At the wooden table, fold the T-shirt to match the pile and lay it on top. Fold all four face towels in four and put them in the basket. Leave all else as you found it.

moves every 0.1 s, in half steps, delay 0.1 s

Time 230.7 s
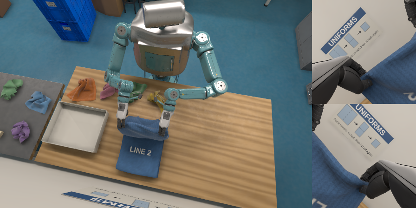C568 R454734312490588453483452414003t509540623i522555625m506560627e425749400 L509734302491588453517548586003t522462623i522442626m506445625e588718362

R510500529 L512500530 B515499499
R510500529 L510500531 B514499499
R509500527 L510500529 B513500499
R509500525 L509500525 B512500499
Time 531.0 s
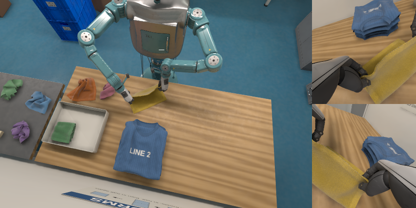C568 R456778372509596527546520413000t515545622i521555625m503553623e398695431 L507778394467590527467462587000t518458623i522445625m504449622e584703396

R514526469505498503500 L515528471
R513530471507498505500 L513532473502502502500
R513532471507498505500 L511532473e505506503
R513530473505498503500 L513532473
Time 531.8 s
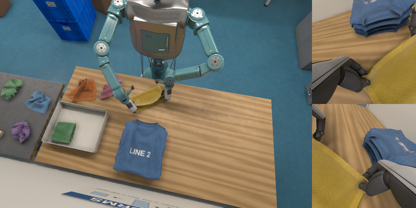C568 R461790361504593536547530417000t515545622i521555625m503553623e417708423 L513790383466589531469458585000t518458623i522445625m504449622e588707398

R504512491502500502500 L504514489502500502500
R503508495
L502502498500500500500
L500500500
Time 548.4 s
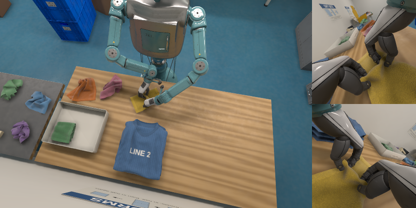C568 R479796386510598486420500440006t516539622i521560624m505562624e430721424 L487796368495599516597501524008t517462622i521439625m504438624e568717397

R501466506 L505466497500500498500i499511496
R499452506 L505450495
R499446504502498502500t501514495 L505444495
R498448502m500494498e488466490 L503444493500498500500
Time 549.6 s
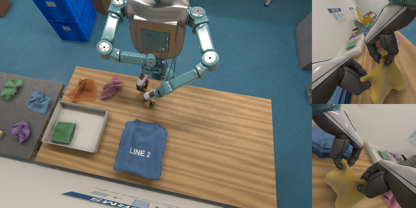C568 R479766386511599487424499435005t517539623i522559625m504560625e423705421 L489766369495599516596500530007t517462622i521439625m504439624e577696394

R488446492497478505500t500514494m500494498e472458503 L505444497497478505500
R486450491497478505500e473458505 L505448497497478505500
R486456491497476505500e473456505 L505452495495476505500
R486460489495474507500e471462508 L505456497493474505500
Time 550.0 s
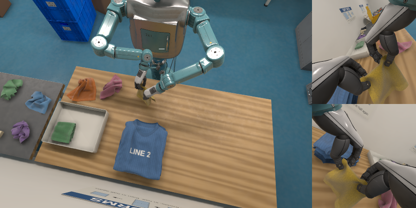C568 R477755385510599486435496424005t518540623i521559625m504559625e418697421 L489755368490599513590504544007t516462622i521439625m504439624e581686394

R487462488493474507500 L505460497493472505500
R485462487493474507500 L504464497493472505500
R485468487493474507500t499514495 L504468499491472506500e518490507
R485472485493472505500 L504470499491472506500e513494506
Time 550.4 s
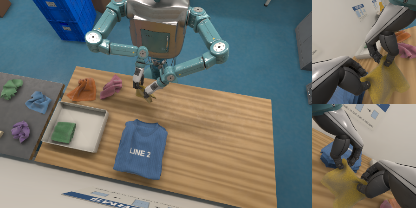C568 R474747382508598484451489414004t519540623i521559625m504559625e412690423 L489747368484599506580509560007t516461622i521439625m504439624e584680396

R485474485493472505500 L502470498491472506500
R485476485493472505500i499488496 L500474498493472505500
R485480485493472504500t498514494 L500478498493472505500
R486482482493472504500m500494498 L500480498491470504500
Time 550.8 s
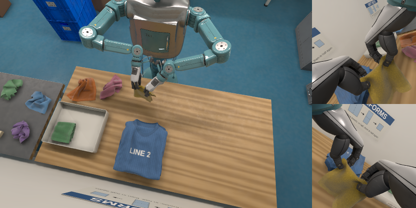C568 R472741378507598480469483406004t519540623i521560625m504558625e405685427 L489741368480598497566516573007t515461622i521439625m504439624e586680396

R489482484491474504500 L500482500490472502500
R491484485491474504500 L502484502491472504500
R493488487490476502500e477490519 L503488504491476504500
R493492487492480502500 L503490504490478502500
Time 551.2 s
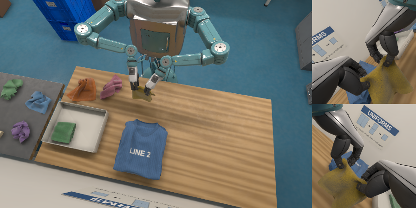C568 R470738375509597476489477403003t520541623i521559625m504557625e398684431 L489737368479597486549523584007t515461622i521439625m504439625e584682396

R494494491494484501500 L503492504492484502500
R495494495494488501500 L500496502494490501500
Rt497514495 L502498500498494500500
R498500498 L502500500
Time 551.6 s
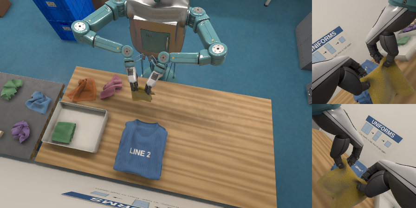C568 R469736373512595472501472404002t520541623i521559625m504557625e395683434 L489736368479595478539529588007t514461622i521439625m504439625e581683395

hold
Rt497515494i499487495
Rm501494497
hold
hold
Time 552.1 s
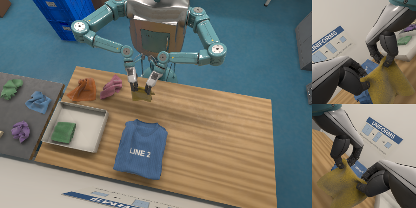C568 R469736373512595472502472404002t520541623i521560625m504557625e395683434 L489736368479595478538529588007t514461622i521439625m504439625e581683394

hold
hold
hold
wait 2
B502496500
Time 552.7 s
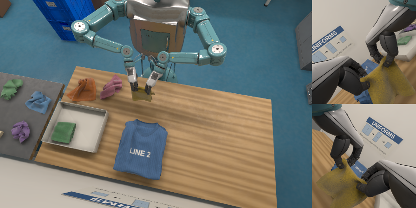C568 R469736373512595472502472404002t520541623i521560625m504557625e395683434 L489736368479595478538529588007t514461622i521439625m504439625e581683394

B505488500
B510478501
B514469501
B517460501
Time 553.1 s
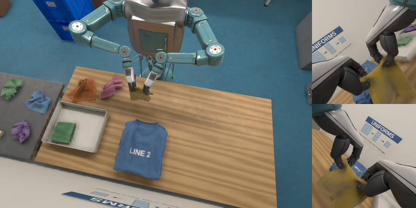C568 R465736372512595472502472404002t520541623i521560625m504557625e390683433 L485736367479595478537529588007t514461622i521439625m504439625e576683393

B520453501
B523448501
B525444501
B526441501
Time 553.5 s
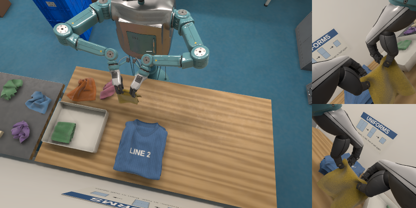C568 R444736367512595472502472404002t520541623i521560625m504557625e369683428 L463736363479595478537529588007t514461622i521439625m504439625e555683389

B526439501
B527439502
B526440502
B525443501
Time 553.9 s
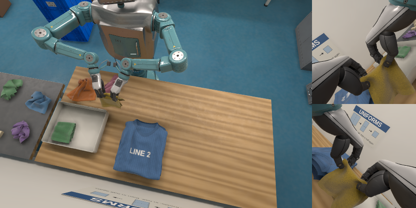C568 R415736361512595472502472404002t520541623i521560625m504557625e341683422 L435736357479595478537529588007t514461622i521439625m504439625e527683383

B523447501
B521453501
B518459501
B514467501
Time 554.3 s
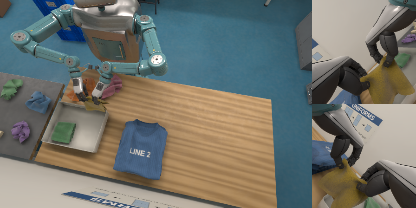C568 R390736355513595472503472404002t520541623i521560625m504557625e316683416 L410736351480595478537528589007t514461622i521439625m504439625e502683378

B510476501
B506485500
hold
hold
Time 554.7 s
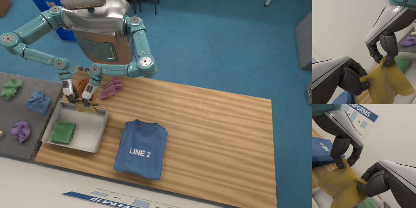C568 R379736352513595472503472404002t520541623i521560625m504557625e304683413 L399736348480595478536528589007t514461622i521439625m504439625e490683376

hold
hold
hold
R500500500500500500500 L500500500
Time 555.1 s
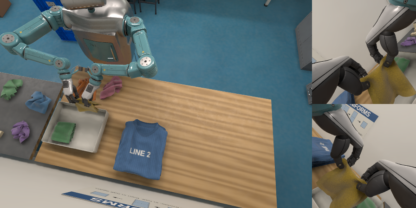C568 R379736353512595472503472404002t520541623i521560625m504557625e304683413 L399736348480595478536529589007t514461622i521439625m504439625e490683376

hold
R500502500e498510500 L500502500e502510500
R500512498e490568502 L498512500e507570496
R500530498e488636502 L498530498e510638498
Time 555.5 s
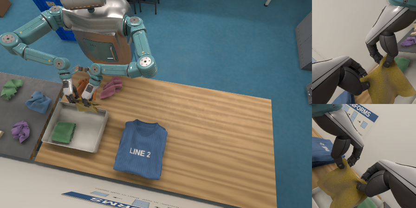C568 R379736353512595472503472404002t520541623i521560625m504557625e304684413 L399736348480595478536528589007t514461622i521439625m504439625e490683376

R500546498e497668505 L500546498e505670503
R498548498500500500500e508666509 L502548498e494668511
R498540500e518652509 L500542500e485654515
R500528502e525634505 L500528502e477636517
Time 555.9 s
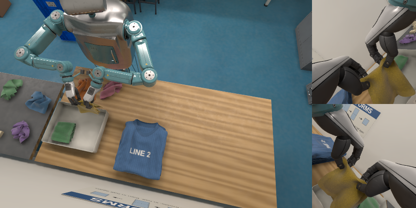C568 R379744352513595473503472404002t520541623i521560625m504557625e303715414 L399744348480595478537528589007t514461622i521439625m504439625e491715376

R500510500e530598508 Le475600519
R500500500e520550508
L500496502
hold
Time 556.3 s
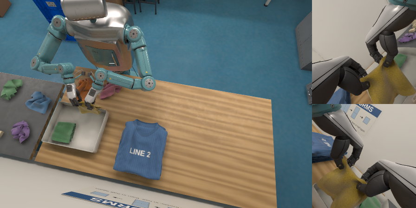C568 R379747352513595473503472404002t520541623i521560625m504557625e308735415 L399747348479595478537528589007t514461622i521439625m504439625e486735379

hold
hold
hold
hold
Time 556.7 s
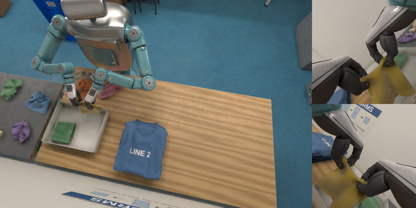C568 R379748352513595473503472404002t520541623i521560625m504557625e308735415 L399747348480595478537528589007t514461622i521439625m504439625e486735380

hold
R496500489498500500500 L498500488498500500500
R493500475496500501500 L495502474496500501500
R490502459496502501500 L492504461496500501500
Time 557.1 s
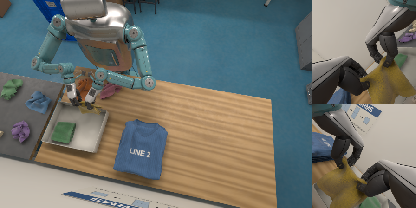C568 R379748352512595472503471404002t520541623i521560625m504557625e308735415 L399747348480595477537529588007t514461622i521439625m504439625e486735380

R488504449494502501500 L490504449494500501500
R485506446492500502500 L489504445494500501500
R485508446492500502500 L489506445494500501500
R485508446494502501500 L489510445493500504500
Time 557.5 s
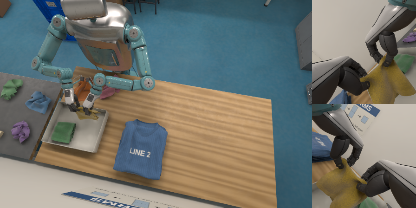C568 R376748342511594468503468405002t520541623i521560625m504557625e309735414 L396748338479594474537532587007t514461622i521439625m504439625e485735379

R487508445494502501500 L491510445493500504500
R487510445492500502500e506494491 L491512445494500501500
R485512446492500502500 L489512445494500501500
R485514446492502502500 L490514447492500502500
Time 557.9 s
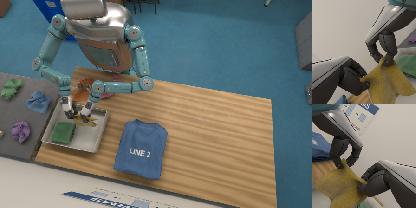C568 R374750330510593464502464407002t520541623i521560625m504557625e311735413 L394750326478593471537536586007t514461622i521439625m504439625e483735378

R488514447492502502500 L491514447492500502500
R488516449492502502500 L491516447492500502500
R486518450490500502500 L492518449490500502500
R486524450490500502500 L492524451490500502500
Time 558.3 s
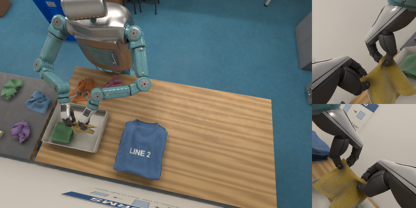C568 R371753319509591460502459409002t520541623i521560625m504557625e314735411 L392753315477591466537540584007t515461622i521439625m504439625e479735378

R488528451490500502500 L492528451490498502500
R488528451490500502500 L492528449489498504500e478504500
R486528452490500502500 L490528449489500504500
R486526450488502502500 L490526449490500502500
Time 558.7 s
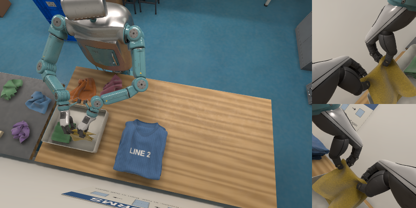C568 R369758308508588454503454412002t520541623i521560625m504557625e319736409 L389759304475588460536547581006t515461622i521439625m504439625e474736378

R486524450488502502500 L492524451490500502500
R489522455490500502500 L493518454490500502500
R490516461493500504500 L494516460490498502500
R490512469494500501500 L496512468492498502500
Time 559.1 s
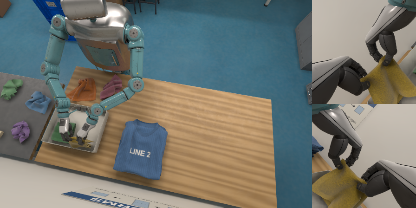C568 R367763298507585448503447415002t520541623i521560625m504557625e325737406 L387763294474585455536552577006t515461622i521439625m504439625e467736378

R492508479494500501500 L498510478
R496504489 L500504488498500500500
hold
hold
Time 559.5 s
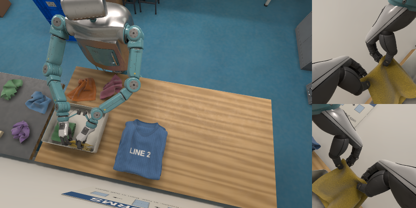C568 R366765293506583445504445417002t520541623i521560625m504557625e329737405 L386765289474584452535555576006t515461622i521439625m504439625e463736378

hold
hold
hold
hold
R496512501 L502510500498500500500
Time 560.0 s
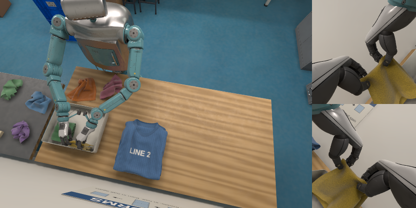C568 R366765293506583445504444417002t520541623i521560625m504557625e329737405 L386765289474583451535555576006t515461622i521439625m504439625e463736378

R496522503e501508504 L502520500
R497530505498502500500e502514508 L502530502498498500500
R498532509496502501500 L501530506496498501500
R500526518 L503526516
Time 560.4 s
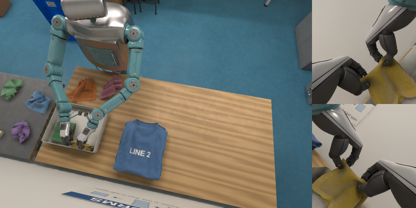C568 R366769293506583444504444418002t520541623i521560625m504557625e329738405 L386770289473583450535556575006t515461622i521439625m504439625e462738379

R502516528 L507516525
R503510538 L509510537
R507508544 L511508543
R507510544 L511510543e535522513
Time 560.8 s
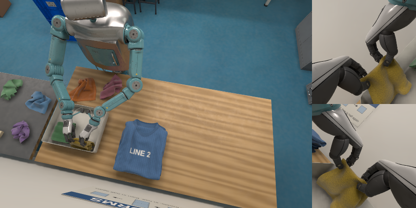C568 R366773300506582443504443418002t520541623i521560625m504557625e327743410 L387773295473582449535557574006t515461622i521439625m504439625e465743382

R506512542502500500500 L510512541e531518512
R503518536 L507518537502500500500e523518514
R502524532504500499500 L506524531504500499500
R504530530506500499500 L507530527506500499500
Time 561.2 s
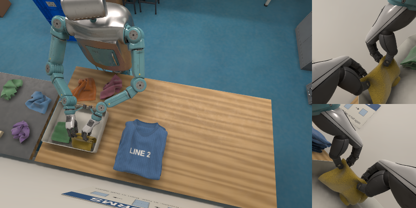C568 R368776308506583444504444417002t520541623i521560625m504557625e323748415 L388776304473582450535557575006t515461622i521439625m504439625e471748385

R503532528506500499500 L507532525506500499500
R503532528506500499500 L507534527506500499500
R503532528506500499500 L507534527506498499500
R503534526506500499500e494508513 L507532525506498499500
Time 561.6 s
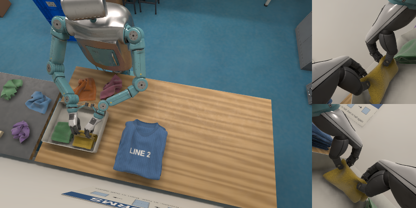C568 R369782314507585447503447415002t520541623i521559625m504557625e322752419 L389782310474585453535553577006t515461622i521439625m504439625e473751388

R503532524508500498500 L507532523508500498500
R502528522508502498500 L506530521508500498500
R502526520506502499500 L506526519506500499500
R501522516504500499500 L505520515504500499500
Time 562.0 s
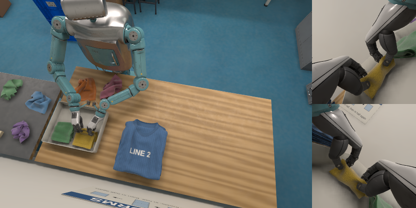C568 R370788319508587451502451413002t520541623i521559625m504557625e321753421 L390788314475587457535549579006t515461622i521439625m504439625e474754391

R500514510504500501500 L504514509504500499500
R499508506 L503508504
R500504502
hold
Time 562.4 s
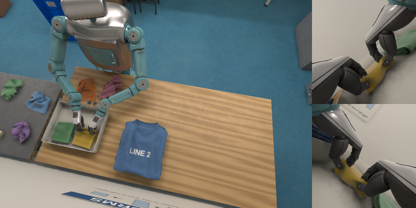C568 R370791320507588453503453412002t520541623i521559625m504557625e321754423 L390791316475588459536548580007t515461622i521439625m504439625e475755392

Rm500495498
Ri500487496
Rt497509496i500490497m500497498
Rt496499500i500497499m500501500
Rt495490501i500504500m500506500 Lt501492498i500508498m501504499
Rt495489501i500505500m500507501 Lt501502501i500502500m501500500
Rt495490500i500505500m500506500 Lt500508502i500498501m500497501
Rt497494500i500504500m500503500 Lt500509502i500497500
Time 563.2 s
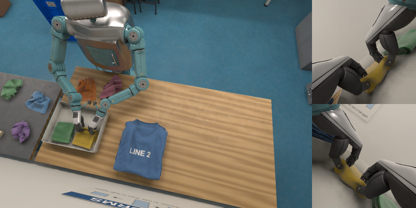C568 R370791321507588453502453412013t516533624i521562625m504562625e322754423 L391791316475588459536547580008t515462623i521439625m504439625e475755392

Rt499499500i500502500 Lt500508501i500497500
Rt501501500i500499500m500499500 Lm500499500
Rt501505500 Lt500501500
Rt502511498i500494499m500497500 Lt500499500
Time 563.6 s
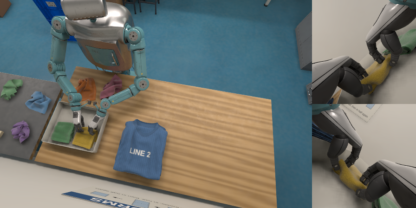C568 R370791321507588453502453412021t514529624i521565625m504564625e321754423 L391791316475588459536547580020t515471624i521436625m504436626e475755392

Rt502516495i499491497m500496498
Rt501513496 Lt500502500i500497500m500497500
Rt500503498i500498499m500500499 Lt500504500i500496500m500496500
Rt500493502i500505501m500504501 Lm500496500
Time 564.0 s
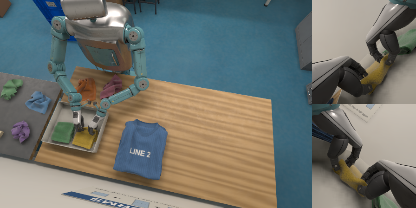C568 R370791321507588453503453412006t516539622i521559624m504561624e321754423 L391791316475588459536547580020t515471624i521435625m504435625e475755392

Rt499487503i501509502m500507502
Rt499487502i500509501
Ri500506501
Rt500496500i500502500
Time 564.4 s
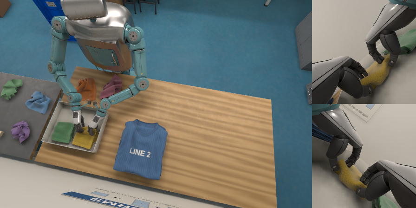C568 R370791321507588453503453412023t515528624i521567625m504567625e322754423 L391791316475588459536547580028t515475624i521432625m504431626e475755392

hold
Rt500498500i500502500m500502500 Lt500502500i500498500m500498500
Rt500496500i500505500m500505500 Lt500505500i500495500m500495500
hold
hold
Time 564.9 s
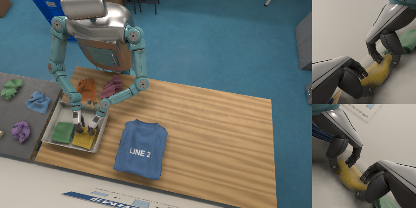C568 R370791321507588453503453412032t515523624i521571625m504570626e322754423 L391791316475588459536547580031t515476624i521430625m504430626e475755392

hold
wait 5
R502500500 L502500502
hold
hold
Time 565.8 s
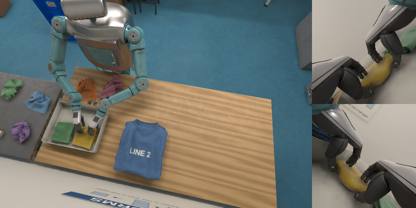C568 R370791321507588453503453412037t515521624i521574625m504573626e322754423 L391791316475588459536547580038t515479624i521427625m504427626e475755392

hold
R500486502502500498500 L500486500502500500500
R501468504504498497500 L498468502504500499500
R499450506506498499500 L499448506506500499500
R500438510508498498500 L500438510510500498500e513470473
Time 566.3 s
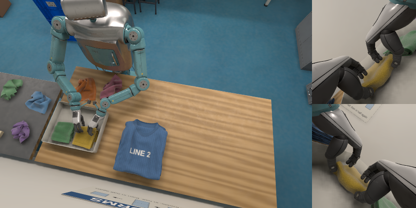C568 R371788321508589454502454411038t515521624i521574625m504573626e320753422 L391788317475588460536546581038t515480624i521427625m504427626e476754391

R501436514510500498500 L504436511510504498500e520462469
R497440517510500498500 L511440512510508498500e525462473
R494442522510498500500 L519442513512510498500e530462478
R489442525510498500500 L525444513512512498500
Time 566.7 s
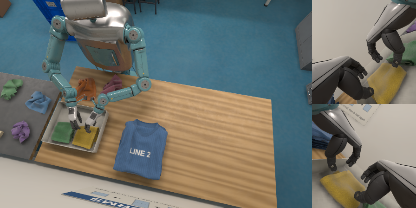C568 R370775324510591460502459409038t515521624i521574625m504573626e315748420 L392775319475591467539541583038t515480624i521427625m504426626e480747386

R485444529512500498500 L535444511512512498500
R482448534512500498500e467468500 L543446512512512498500
R480450541510500500500 L550448515512512500500
R478452543510500500500 L556452515512512500500
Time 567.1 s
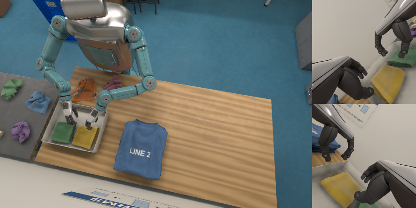C568 R367763331511594467503467406038t515521624i521574625m504573626e309741419 L399763322475594477546533582038t515480624i521427625m504426626e489739382

R478458541510498500500 L556458513512512498500
R479466539510498498500 L551466512510510498500
R482476530508500498500 L541478510508506498500
R486484521 L532484506504504499500
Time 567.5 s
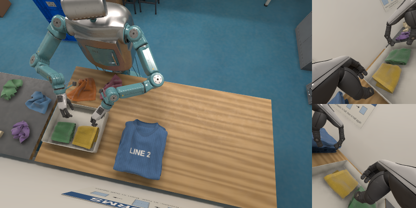C568 R363755340511596474504473404038t515521624i521574625m504573626e302736421 L410755326474596486553526581038t515480624i521427625m504426626e500731383

R494492511 L517492503
R499498504502500500500 L506498501502502500500
hold
hold
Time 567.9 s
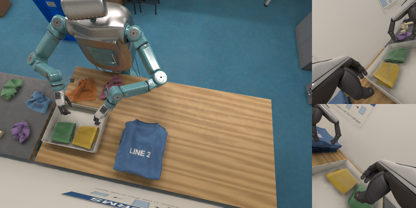C568 R361752343512596476503475403038t515521624i521574625m504573626e300735423 L415752327474596489555524580038t515480624i521427625m504426626e504729384

Li500499500
Lt515494500i500489500m500495501
Lt541473492i502467496m500474503
Lt552453477i504448486m500449497
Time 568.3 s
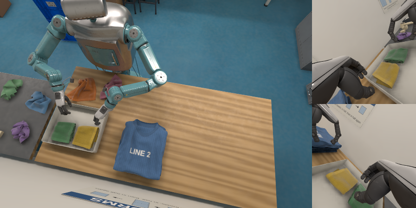C568 R361752343512596476503475403038t515521624i521574625m504573626e300735422 L415752327474596489555524580040t522477625i521421626m504424626e504729384

Lt538438461i505444474m500435483
Lt507439455i504461475m501447476
Lt489458469i502482485m501474483
Lt491480483i500497497m500491492
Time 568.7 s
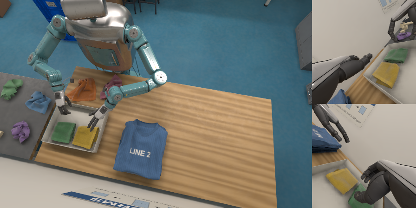C568 R361752343512596476503475403038t515521624i521574625m504573626e301735422 L415752327474596489555524580037t570410583i527361601m504354610e504729384

Lt492496499i497507508m500503502
Lt495513509i491537525m499544518
Lt487528514i490570527m500590503
Lt477541509i494581516m502596466
